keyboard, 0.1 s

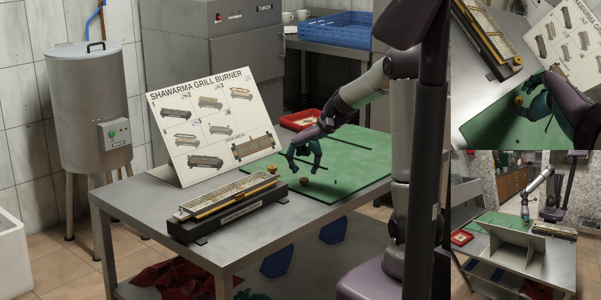R 192 686 1610, 0 100 0, -92 -1 38, 36, tips 15 22 124, 24 73 125, 7 72 125, -10 40 66, -21 39 59. Base. Camera 751, -2 36 93, 100 5 0

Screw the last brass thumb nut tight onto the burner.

> f9 w2 x1
